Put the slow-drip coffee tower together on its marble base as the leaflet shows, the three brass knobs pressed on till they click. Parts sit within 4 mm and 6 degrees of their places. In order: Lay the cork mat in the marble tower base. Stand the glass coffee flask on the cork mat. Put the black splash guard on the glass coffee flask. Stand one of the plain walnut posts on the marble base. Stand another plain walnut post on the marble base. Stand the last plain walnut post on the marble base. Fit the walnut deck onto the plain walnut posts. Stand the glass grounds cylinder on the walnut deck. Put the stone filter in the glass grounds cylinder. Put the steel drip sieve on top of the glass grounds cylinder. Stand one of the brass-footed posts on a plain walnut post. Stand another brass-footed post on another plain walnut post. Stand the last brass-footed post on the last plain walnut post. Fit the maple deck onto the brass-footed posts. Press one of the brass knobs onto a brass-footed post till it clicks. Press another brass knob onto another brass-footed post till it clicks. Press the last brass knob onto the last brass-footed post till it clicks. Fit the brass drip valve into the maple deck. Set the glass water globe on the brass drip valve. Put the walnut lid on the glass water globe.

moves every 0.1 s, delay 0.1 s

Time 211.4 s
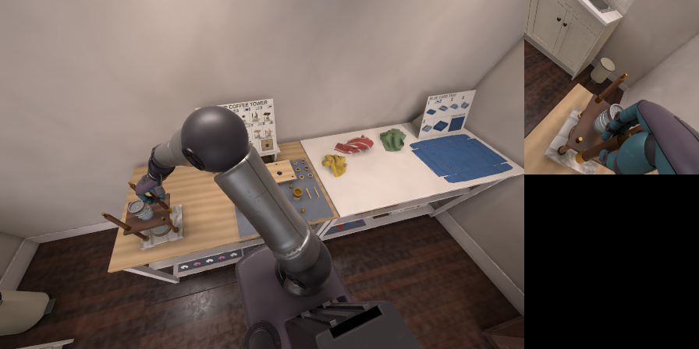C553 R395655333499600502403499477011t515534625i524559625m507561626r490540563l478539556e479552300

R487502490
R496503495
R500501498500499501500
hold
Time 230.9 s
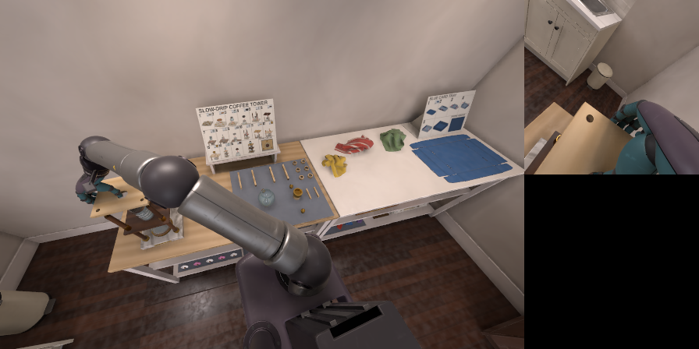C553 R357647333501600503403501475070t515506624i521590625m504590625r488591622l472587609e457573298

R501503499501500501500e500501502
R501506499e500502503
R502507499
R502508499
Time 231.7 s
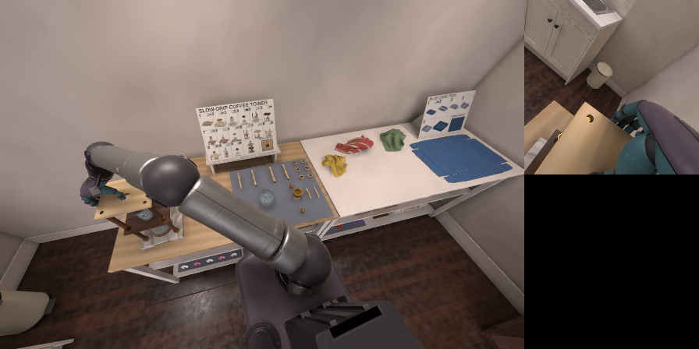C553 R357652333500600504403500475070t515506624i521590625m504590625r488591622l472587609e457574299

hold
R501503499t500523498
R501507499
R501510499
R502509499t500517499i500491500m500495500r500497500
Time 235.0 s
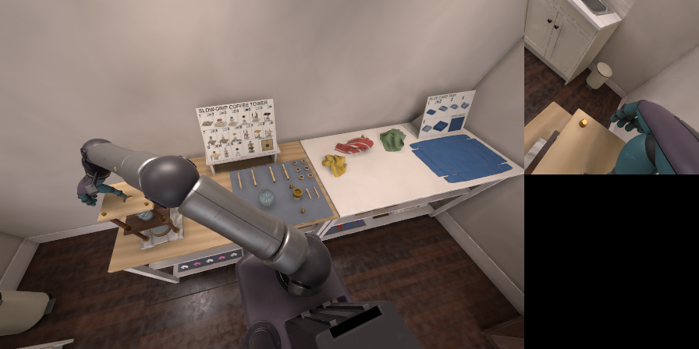C553 R357649333500600504403501475091t515494624i522601625m504599625r488583621l473591608e457573298

Rt500494499i502505499m502507500r502457452l507445467
Rr502480460l504467451
Rr501496480l501491466
Rl499503487
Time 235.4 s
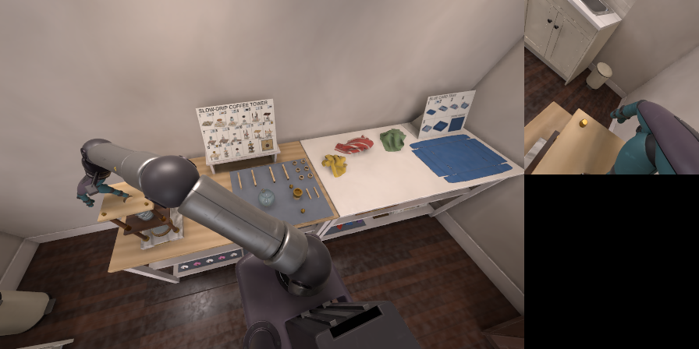C553 R357649333500600504403501475096t515488623i524605624m506606625r490540573l479537568e457573298

Rr500500498l501500497
R503496500r500501496l501501497
R505490500
R514484504500501500500t500516501i500488501m500488500
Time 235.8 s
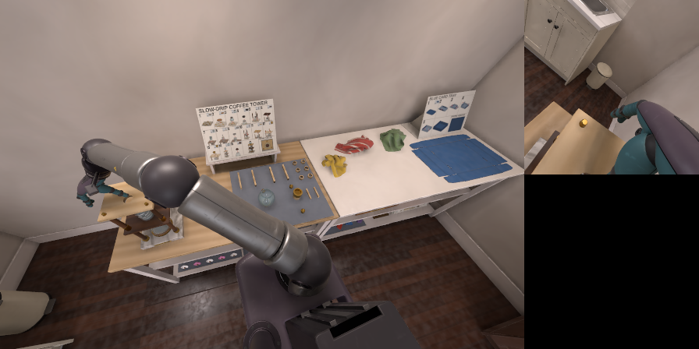C553 R357648333500600504403501475096t515488623i524605624m506606625r490540568l479539561e457573298

R527481509500502500500r500500499
R543484516t500514501i500488500m500489500e527469504
R555488521500503500500t500512500i500490500m500488500e535465507
R563495524499503500500t500514500i500489500m500488500
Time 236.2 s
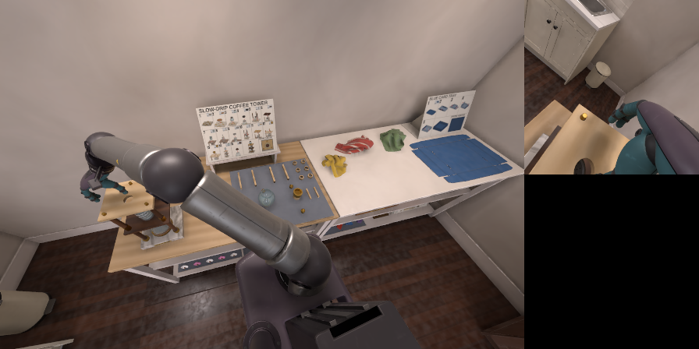C553 R366643337500600504403501477072t515505625i524591626m506593625r490540567l479539560e465563298

R566501525499503500500t500512500i500489500m500488500
R567505524499503500500t500510500i500489500m500488500
R567508524500503500500t500502500i500495500m500495500
R567511525500503499500t500502500i500494500m500495500
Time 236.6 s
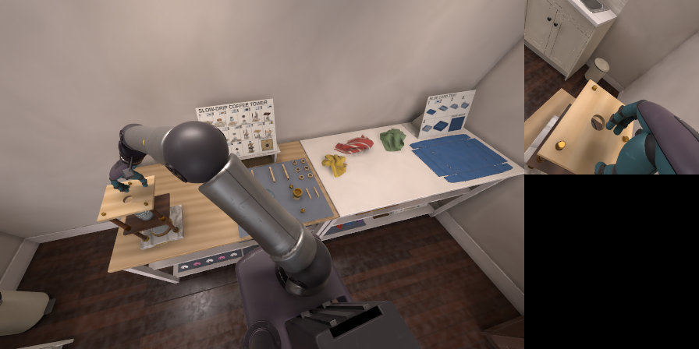C553 R391643345499600503402500481041t515520625i524576626m506576625r490540566l479539560e478553300

R567513525500503499500i500497499m500498499l500500499
R566515525499503499500t501511498i499493499m500493498r500500498l500500498e528488513
R565516524499503500500t500504499i500497499m500497499r500500499l500500499
R565517524499503500500t501511497i500494499m500494499r500500498l500500498
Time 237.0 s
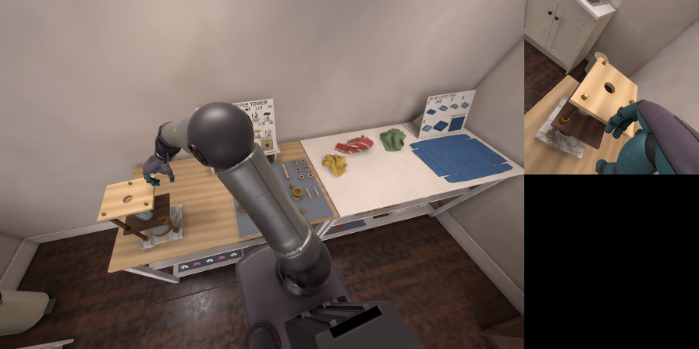C553 R410648352500600503401500484031t516525624i523570625m506571624r490540565l479539559e488548303

R565519524500503500500t499495501i501502501m500502501r500500501l500500501
R564520524500503500500
R564522524500503499500i500504501
R563523524499503499500
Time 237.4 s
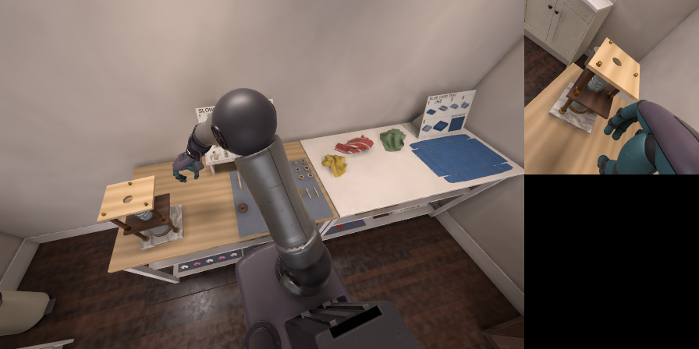C553 R431654360499600503401500488034t515523624i524571626m506572625r490540566l479539559e495547308

R563525524499503500500
R563526524499503500500e518508525
R562528523500503500500e519510527
R561529523500503500500
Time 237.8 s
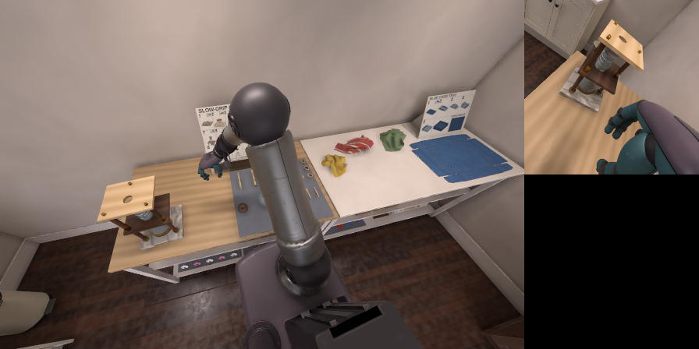C553 R452663367500600502400500491036t514521624i524572626m506572625r490540566l479539559e501549315

R560531522
R559533522499503500500
R558535522
R557538522500503500500
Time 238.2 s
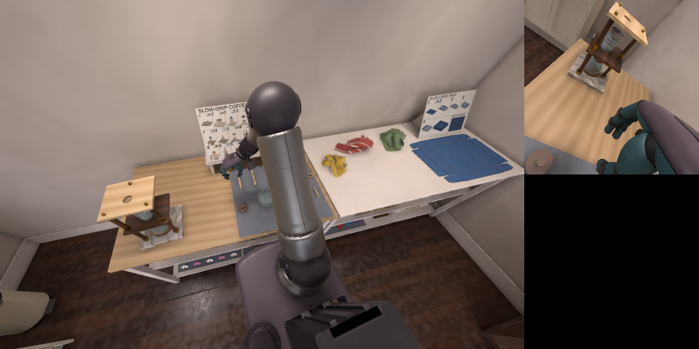C553 R474675375500600501400500495036t514521624i524572626m506572625r490540566l479539559e507555325

R555541521500503500500
R552544520
R549548518500502500500e522537537
R544553516500502499500e523541536
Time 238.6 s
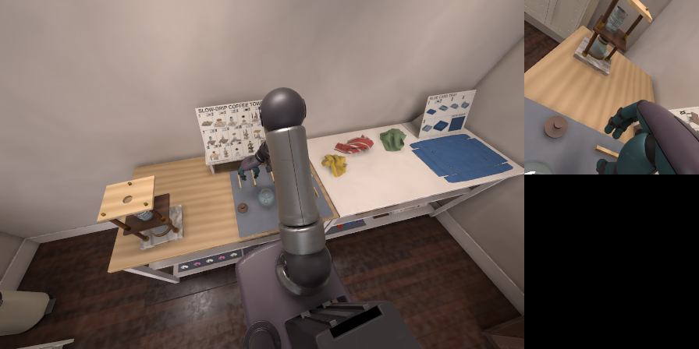C553 R492690382500600500400500498036t514521624i524572626m506572625r490540566l479539559e513566337

R537557514
R528559510
R518557506500501500500
R510549503
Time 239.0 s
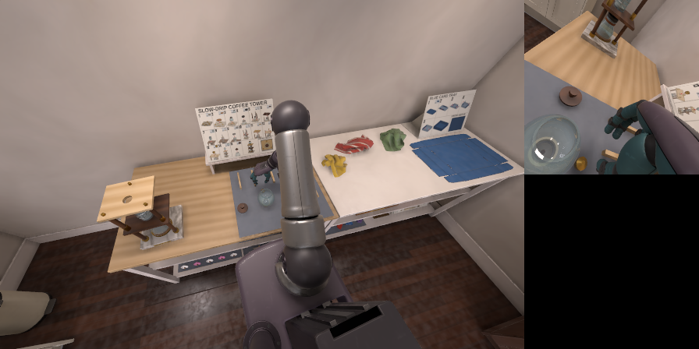C553 R502707385500600500400500499036t514521624i524572626m506572625r490540566l479539559e520581348

R504537500
R501523500
R500511499501500500500
hold
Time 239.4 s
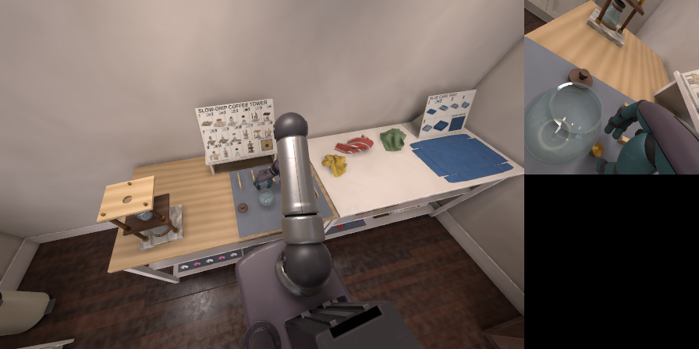C553 R504720386500600500400500500036t514521624i524572626m506572625r490540566l479539559e521589351

hold
hold
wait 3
R499500499
hold
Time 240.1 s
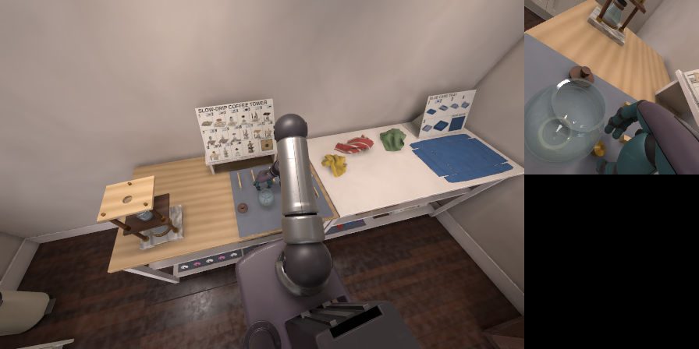C553 R504720386500600500400500500036t514521624i524572626m506572625r490540566l479539559e521589351

hold
R500505499t501504500i500498500m500499500
R500511499t501511498i500494499m500496499r500500498l500500499
R500517499t501505499i500497499m500499500r500500499l500499500
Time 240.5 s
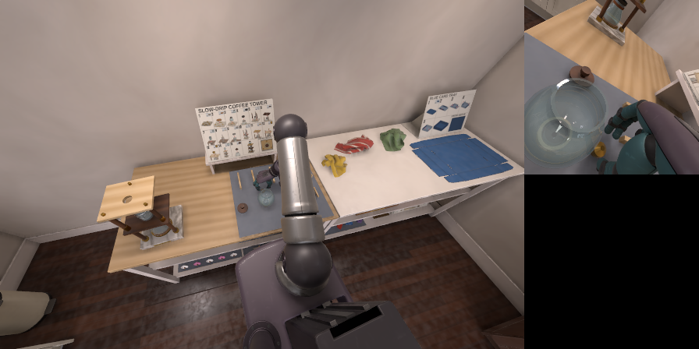C553 R503722386500600500400500499026t515528624i524568625m506570624r490540565l479539559e521591352

R500517499t501510498i499494499m500495499r500500498l500500498
R500512499t500496501i500501501m500499501r500500501l500500501
Rm500500501
Rt499493502
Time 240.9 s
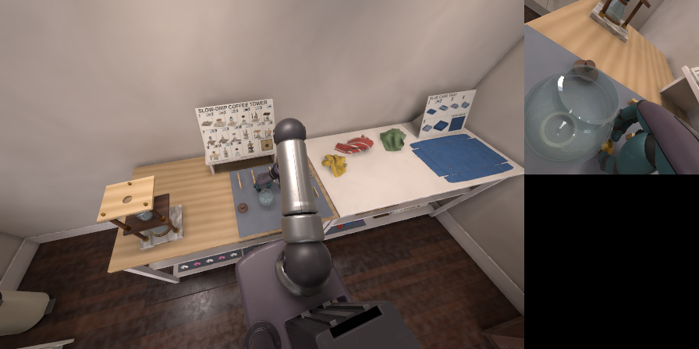C553 R503726386500600500400500499028t515526624i524568626m506569625r490540566l478539560e521595353

R501500499t499503501i500494500m500495500
hold
Rt500507500i500493500m500495500
Rt500507500i500494500m500495500
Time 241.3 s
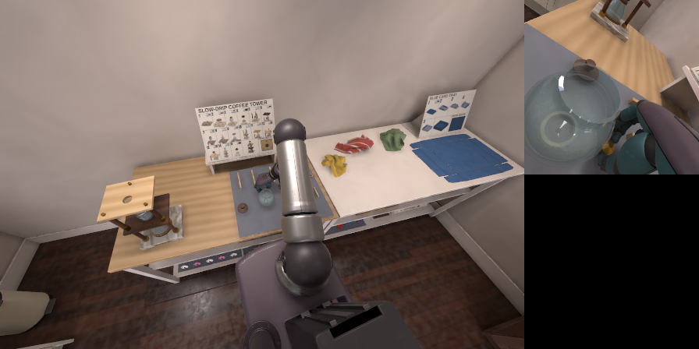C553 R503726386500600500400500499019t515529625i524563626m506564625r490540566l478539560e522595353

Rt500502499i500499499m500495500
Rt501507498i499496499m500498499l501500499
Rt502516495i499492497m500495497r500500497l501500498
Rt502522493i498490497m500493496l501500497
